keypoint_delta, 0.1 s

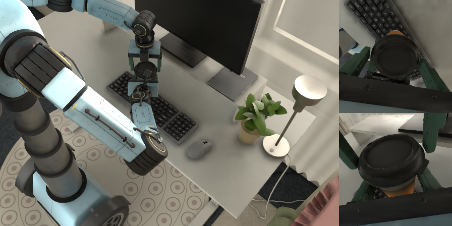R -63 970 884, 4 35 94, 100 -1 -4, 70. L -62 920 884, 0 100 -1, 100 0 -3, 93. Camera 1124, 3 81 59, 100 -3 0

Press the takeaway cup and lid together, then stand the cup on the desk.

R500500500504499500495499501 L500505500495500500504500500
